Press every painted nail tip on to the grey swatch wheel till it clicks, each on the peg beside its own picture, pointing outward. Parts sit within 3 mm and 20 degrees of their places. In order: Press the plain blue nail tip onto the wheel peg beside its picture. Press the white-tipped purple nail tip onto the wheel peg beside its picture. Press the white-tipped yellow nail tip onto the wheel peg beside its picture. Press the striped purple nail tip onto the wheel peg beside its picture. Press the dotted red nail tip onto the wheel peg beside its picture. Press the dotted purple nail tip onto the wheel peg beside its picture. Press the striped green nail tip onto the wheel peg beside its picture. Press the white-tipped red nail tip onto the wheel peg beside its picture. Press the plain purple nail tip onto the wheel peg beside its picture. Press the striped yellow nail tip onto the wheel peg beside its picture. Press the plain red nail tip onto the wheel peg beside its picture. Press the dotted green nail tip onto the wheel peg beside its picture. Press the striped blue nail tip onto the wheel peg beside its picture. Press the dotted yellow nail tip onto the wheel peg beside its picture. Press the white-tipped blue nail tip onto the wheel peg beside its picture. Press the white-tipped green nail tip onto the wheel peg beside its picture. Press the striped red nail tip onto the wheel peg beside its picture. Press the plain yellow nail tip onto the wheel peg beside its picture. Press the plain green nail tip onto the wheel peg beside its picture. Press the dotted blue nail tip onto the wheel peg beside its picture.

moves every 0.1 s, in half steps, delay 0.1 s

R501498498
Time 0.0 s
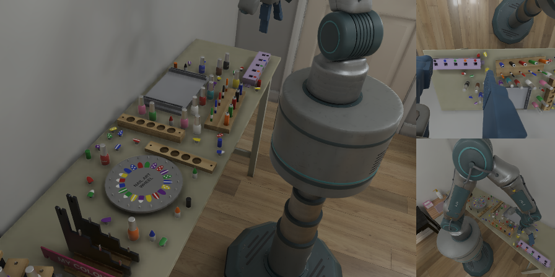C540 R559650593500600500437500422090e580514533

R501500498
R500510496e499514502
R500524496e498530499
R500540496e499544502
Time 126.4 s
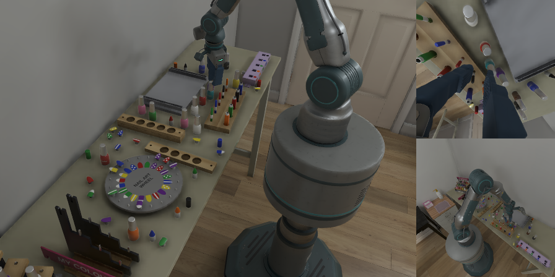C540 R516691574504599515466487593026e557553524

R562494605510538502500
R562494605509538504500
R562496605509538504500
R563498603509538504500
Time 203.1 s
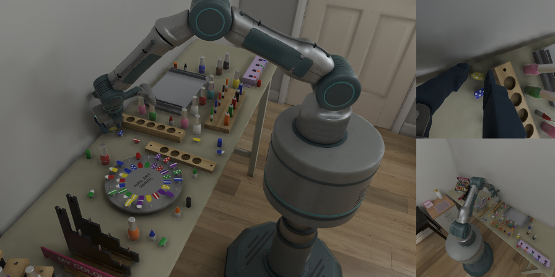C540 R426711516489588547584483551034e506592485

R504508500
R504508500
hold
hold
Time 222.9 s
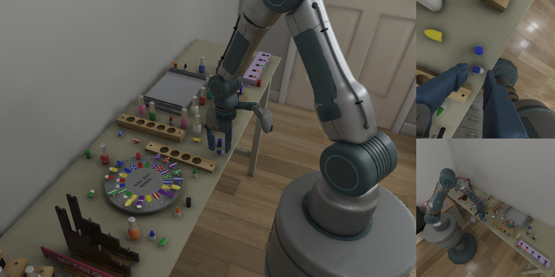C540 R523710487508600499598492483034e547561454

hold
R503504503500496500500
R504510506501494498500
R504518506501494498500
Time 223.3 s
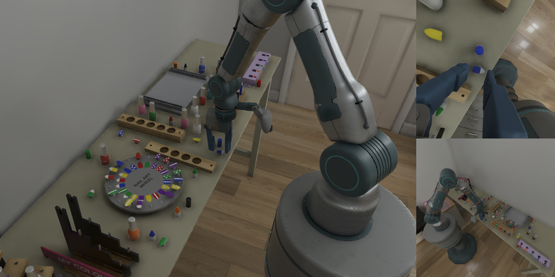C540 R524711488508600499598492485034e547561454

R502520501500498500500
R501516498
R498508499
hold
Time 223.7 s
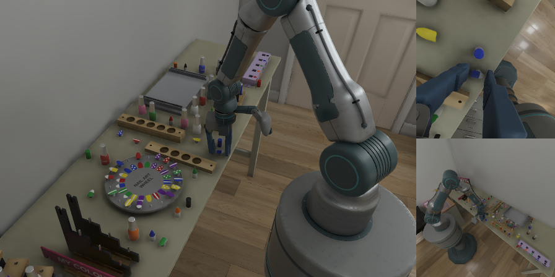C540 R524715488509600499599491486034e545565457

hold
hold
R501498498500500500466
hold
hold
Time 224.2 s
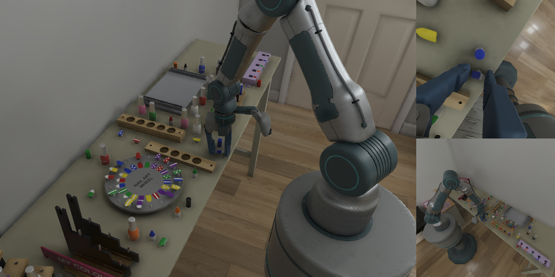C540 R524715489509600499599491486026e544565457

hold
hold
hold
R472480479502524501500
R442462458504550502500
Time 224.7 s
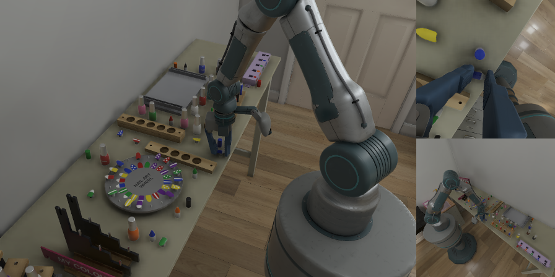C540 R523715488509600499598491485025e544565457

R415454441505572502500
R403460434505584504500
R396464430504592506500
R393464431504592506500
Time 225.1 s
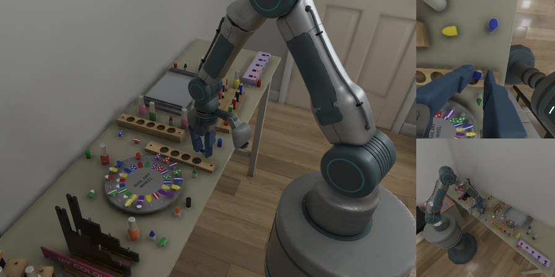C540 R506707477506600499577495436025e540561447

R392466433502592505500
R389470434501594507500
R387478435499594506500
R386484437499594506500
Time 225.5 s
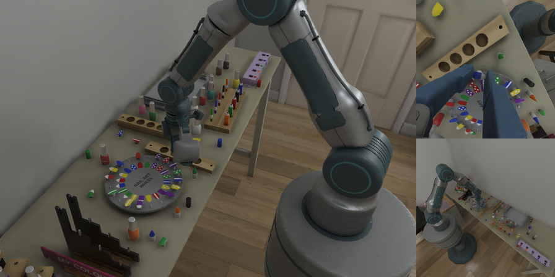C540 R480700461502600499513499401025e531560434

R387490439499596506500
R386496441498596508500
R387502444497596507500
R388506447495594506500
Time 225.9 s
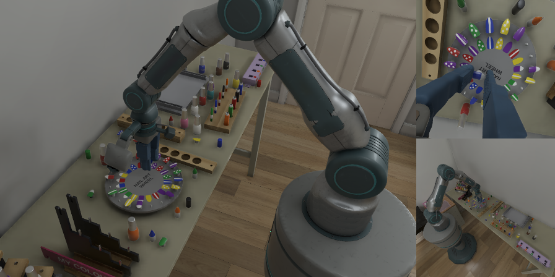C540 R460699451498600498455498411025e524564428

R391508450495594506500
R398510453495588506500
R422512464495570506500
R449512477496546505500
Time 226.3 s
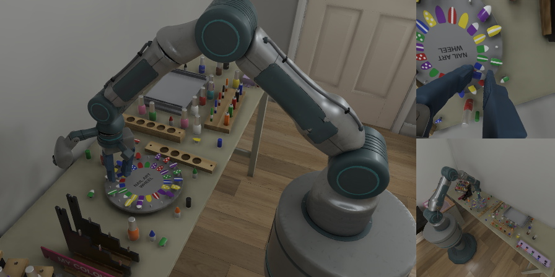C540 R438701440494600498411494455025e513573423

R478506490498524504500
hold
R502498501
hold
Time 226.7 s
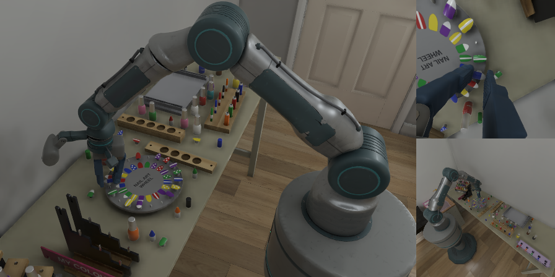C540 R433703438492600498405491470025e510577422

hold
hold
R503496503
R505496504
hold
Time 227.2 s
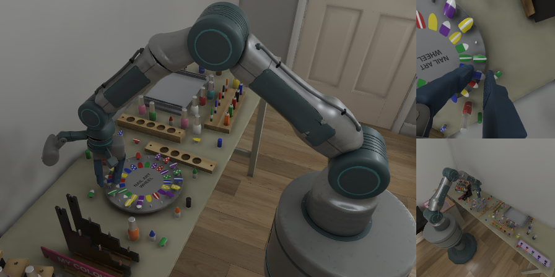C540 R433703438492600498405492470025e510577422

hold
hold
R503506499500496500500
R502514501500492500500
R500514500
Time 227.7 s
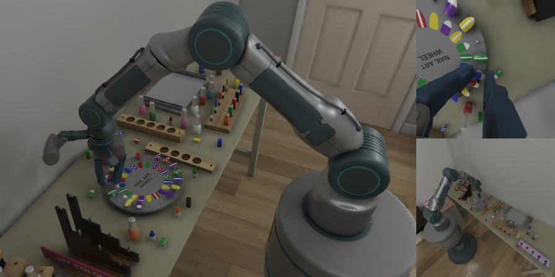C540 R433703438492600498405492469025e510577422

R502510501
R504510500
R504512500
R504514500
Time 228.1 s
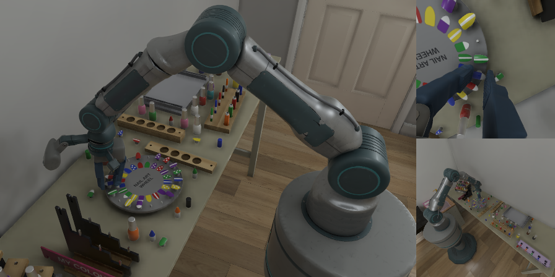C540 R433706439492600497406492466025e508579422

R504516500
R504514500
hold
hold
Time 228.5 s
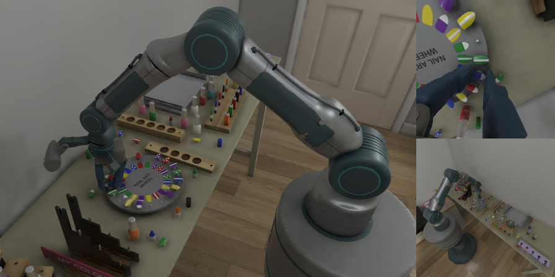C540 R433708438492600498406491466025e508580423

R504504500
R502498501498500499510
R502498501500500500509
hold
hold
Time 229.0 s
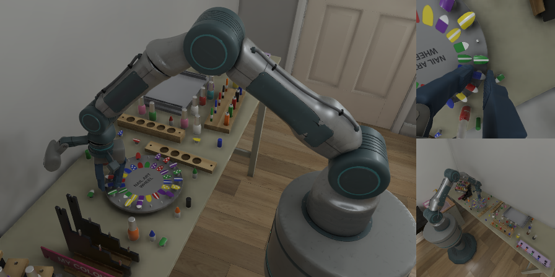C540 R433708439492600497406492466025e508580423

hold
hold
hold
hold
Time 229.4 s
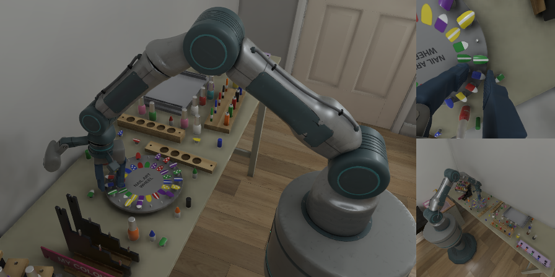C540 R433708439492600497406492466034e508580423

R504496500
hold
hold
hold
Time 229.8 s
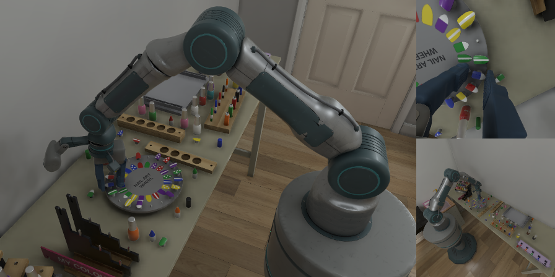C540 R433708439492600498406492466034e508580422

R501492498
R498486499
R498478499
R500474500498498499500
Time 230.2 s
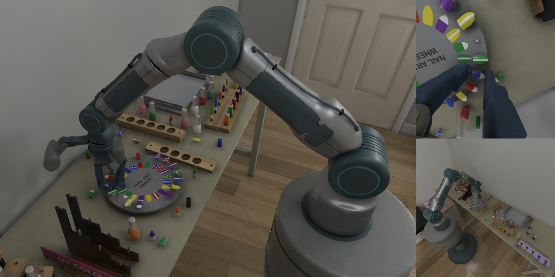C540 R433707438492600498406492466034e508580422

R497468497498486499500
R490466493499470497500
R483476488498448495500
R478490486497432492500
